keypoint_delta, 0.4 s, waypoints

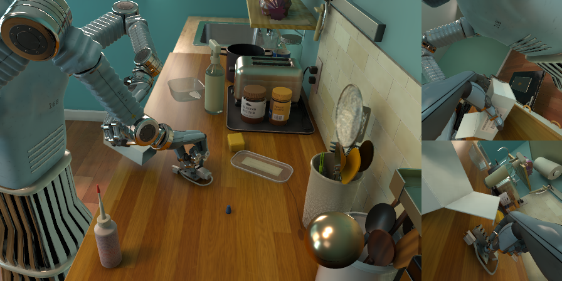R -24 585 788, 28 94 -20, 55 2 84, 0, tips 18 72 127, 16 105 128, 6 64 80, -9 61 61, -21 61 53. L -230 539 861, 20 94 -28, 44 17 88, 76, tips 16 -40 128, 25 -131 128, 6 -134 127, -11 -136 122, -27 -130 106. Camera 612, 1 54 84, 100 -3 0

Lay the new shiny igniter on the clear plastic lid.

R511452507498500497503500504t499511496i502485497m501500496r500502498l500501498 L500500500493497486506502513t500497500i500503500m500501500r500500500l500500500
